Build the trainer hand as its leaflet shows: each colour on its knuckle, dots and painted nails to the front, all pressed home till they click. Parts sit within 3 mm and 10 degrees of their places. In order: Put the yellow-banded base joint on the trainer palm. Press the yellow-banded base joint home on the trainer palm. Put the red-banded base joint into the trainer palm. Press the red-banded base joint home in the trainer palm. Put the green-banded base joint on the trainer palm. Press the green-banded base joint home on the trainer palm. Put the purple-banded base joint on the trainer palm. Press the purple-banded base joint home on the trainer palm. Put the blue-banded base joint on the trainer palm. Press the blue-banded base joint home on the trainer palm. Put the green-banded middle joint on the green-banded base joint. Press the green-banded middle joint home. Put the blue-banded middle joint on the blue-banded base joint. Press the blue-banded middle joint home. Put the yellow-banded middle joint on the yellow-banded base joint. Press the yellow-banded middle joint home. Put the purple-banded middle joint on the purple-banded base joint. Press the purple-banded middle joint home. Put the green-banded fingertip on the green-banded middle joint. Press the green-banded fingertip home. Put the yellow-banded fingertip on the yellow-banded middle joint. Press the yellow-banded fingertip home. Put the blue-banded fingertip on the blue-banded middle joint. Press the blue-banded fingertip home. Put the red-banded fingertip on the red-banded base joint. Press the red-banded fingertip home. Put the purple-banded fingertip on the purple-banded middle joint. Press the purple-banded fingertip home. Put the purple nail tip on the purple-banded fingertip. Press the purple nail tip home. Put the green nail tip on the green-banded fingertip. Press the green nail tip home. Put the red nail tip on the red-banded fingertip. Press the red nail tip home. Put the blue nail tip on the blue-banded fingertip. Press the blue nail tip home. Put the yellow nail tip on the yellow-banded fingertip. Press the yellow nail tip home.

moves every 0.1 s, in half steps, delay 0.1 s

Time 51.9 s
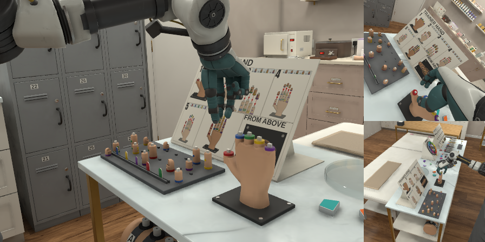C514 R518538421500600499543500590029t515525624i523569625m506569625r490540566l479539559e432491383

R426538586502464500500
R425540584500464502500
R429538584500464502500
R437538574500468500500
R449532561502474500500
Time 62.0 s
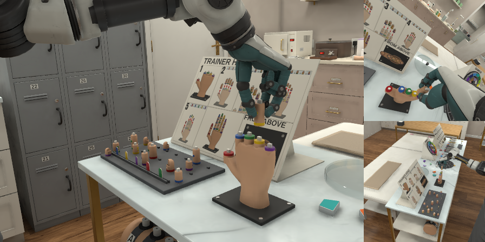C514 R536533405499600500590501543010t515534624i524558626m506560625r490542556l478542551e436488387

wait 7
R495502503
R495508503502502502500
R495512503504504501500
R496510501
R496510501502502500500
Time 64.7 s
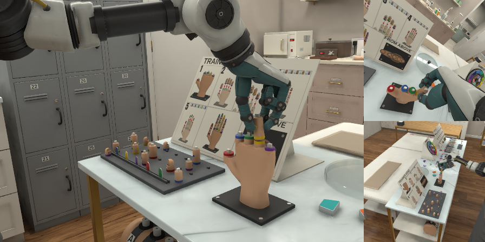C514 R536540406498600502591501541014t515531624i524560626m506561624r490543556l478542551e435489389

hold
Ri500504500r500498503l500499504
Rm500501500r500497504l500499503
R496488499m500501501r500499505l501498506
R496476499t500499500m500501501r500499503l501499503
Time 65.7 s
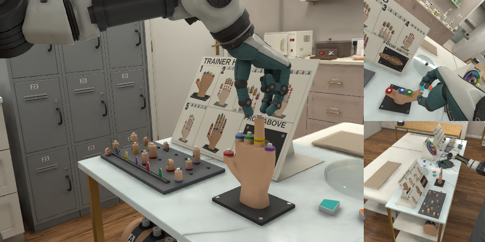C514 R537532406499600501591500541023t515527624i524566625m506566625r490540563l478540558e435488386

R523486514498500498500r500500502
R516498509r500500502
R505502505l500500501
R498504500
R496504501
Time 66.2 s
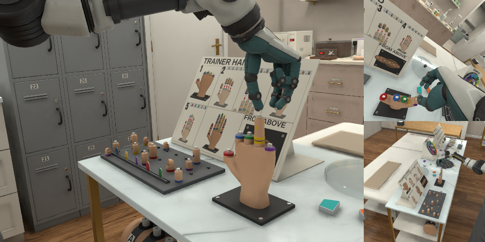C514 R541530408499600500591500541023t515527624i524566625m506566625r490540566l479539559e440484393

R496508501
R496510501
R496512501
R494516501
R494520499
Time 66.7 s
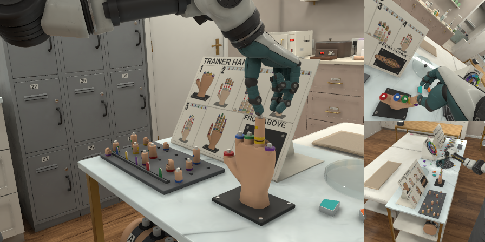C514 R541532408500600500591500541023t515528624i524566625m506566625r490540566l478539560e440484394

R493520497
hold
Rt499498502
Rt499497502
hold
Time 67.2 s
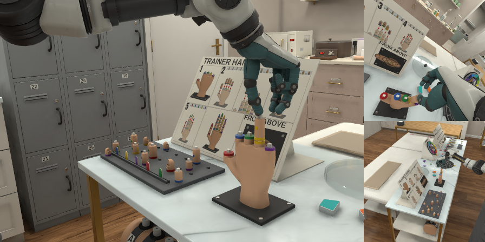C514 R541532408500600500591500541022t516529624i524566625m506566625r490540566l478539560e440484395

hold
R494520499
R492520500t499497501
Rt498496501
R494518499500500500500
R496514501
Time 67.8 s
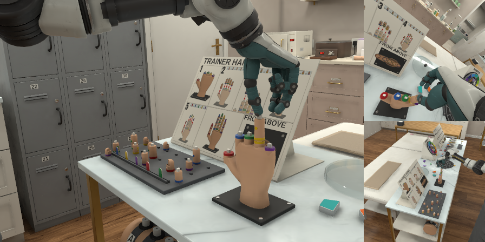C514 R541532408500600500591500541022t515529624i524566625m506566625r490540566l478539560e440485394

R498506500t499495501
R498496500
R496486501t499495501
R496476501
R494470501t499499500
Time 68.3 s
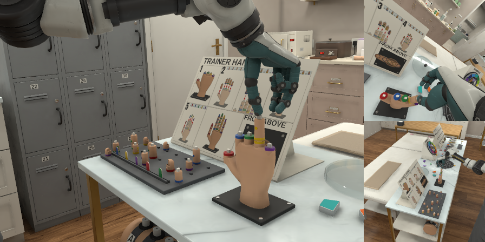C514 R541532408499600500591500541025t515526625i524566625m506566625r490540566l478539560e439485394

R494470501t500502499
R494476501t501503499
R496484501
hold
Rt500501500
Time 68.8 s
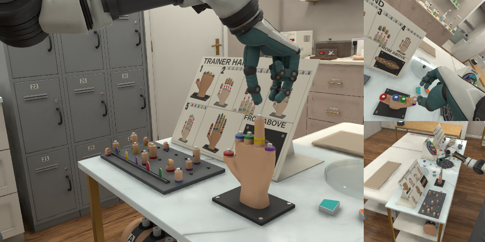C514 R541527408500600500591500541024t515526625i524566625m506566625r490540566l478539560e439484392

hold
hold
B499500505
B496501518
B492502536
B488503552
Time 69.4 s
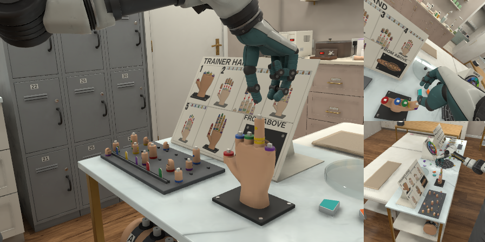C514 R541527414500600500590500544023t515527624i524566625m506566625r490540566l478539560e440484394

B486503560
B486503559
B488502550
B491501536
hold
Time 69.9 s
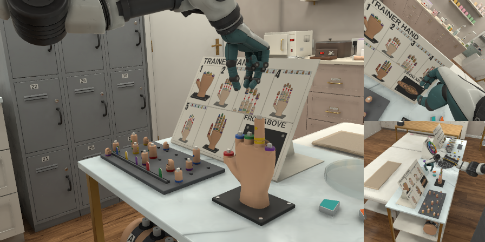C514 R537527450500600500580500561023t515527624i524566625m506566625r490540566l478539560e442484410

hold
hold
hold
hold
hold
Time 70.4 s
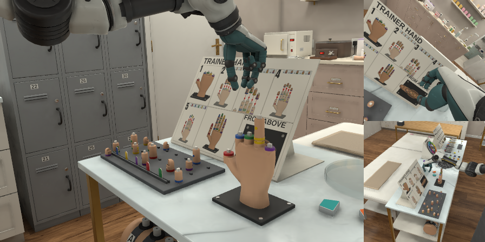C514 R537527452500600500579500562023t515527624i524566625m506566625r490540566l478539560e442484413

hold
hold
hold
hold
hold
R481500506500506500500t500499500i500501500m500501500
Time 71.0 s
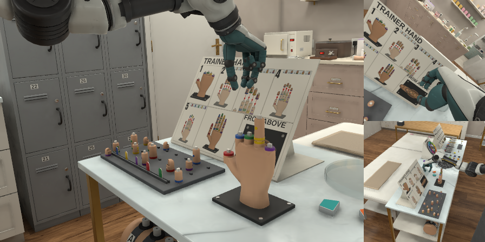C514 R537527452500600500579500562023t515527624i524566625m506566625r490540566l478539560e442484413

R462504514500516500500
R445516521500528500500
R438524525500538500500m500501500
R432536528500546500500
R428540529500552500500
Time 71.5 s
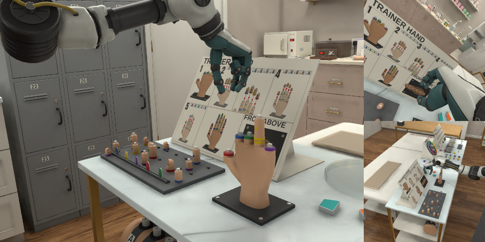C514 R528530456500600500588500548025t515527625i524567625m506567625r490540566l478539560e435493408

R429542531500554500500
R427542531500554500500
R429540531500552500500
R427542531500552500500
R429542531500554500500
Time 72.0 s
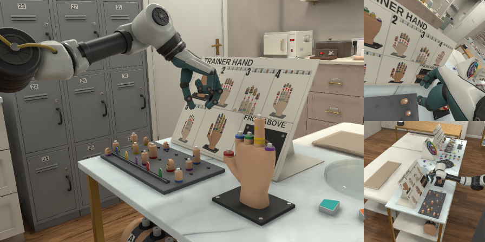C514 R511541463500600500600500506025t515527624i524567625m506567625r490540566l478539560e421507415

R427544531500554500500
R428542529498552500500
R427542531498552500500
R429542531500552500500
R433542530500552500500
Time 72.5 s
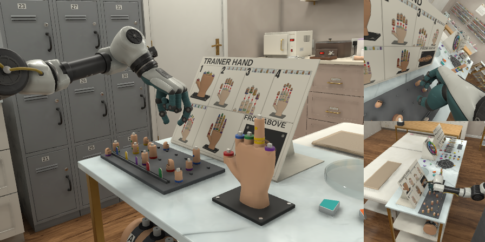C514 R494552470500600500592500461025t515527624i524567625m506567625r490540566l478539560e407513430

R440540524500546500500
R451532520500538500500
R464526513500526500500
R473522509500514502500
R484514503
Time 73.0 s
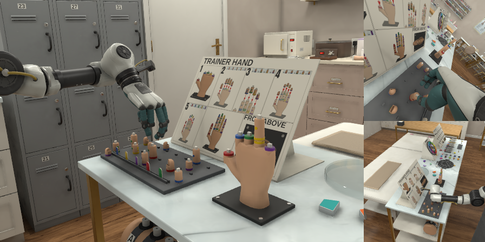C514 R481561476501600500573500432025t515527624i524567625m506567625r490540566l478539560e400513441

R492506502
R496500501500500500500
hold
hold
hold
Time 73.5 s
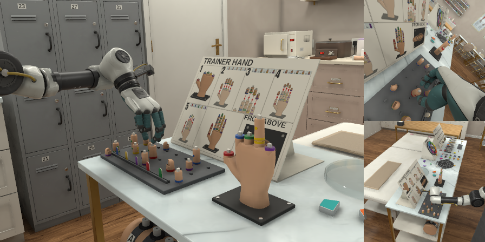C514 R479564477500600500571500430025t515527624i524567625m506567625r490540566l478539560e399513442

hold
hold
R500498498
hold
hold
R498496500
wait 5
R498508500500506500500
R500522500500512500500
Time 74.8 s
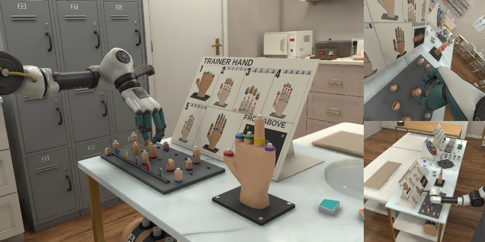C514 R479564477500600500572500430025t515527624i524567625m506567625r490540566l478539560e400513442

R500530500500512500500
R498530500500508498500
R498522498
R498514500
hold
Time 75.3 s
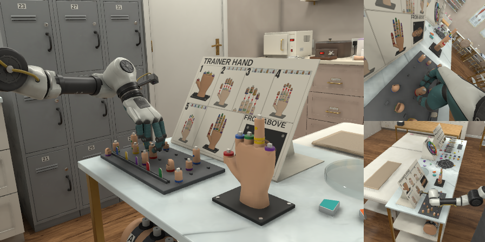C514 R480571477500600500566500425025t515527624i524567625m506567625r490540566l478539560e401511444

hold
hold
Rt500506500i500495500m500495500
hold
Ri500494500m500494500
Rt500505500i500494500m500494500
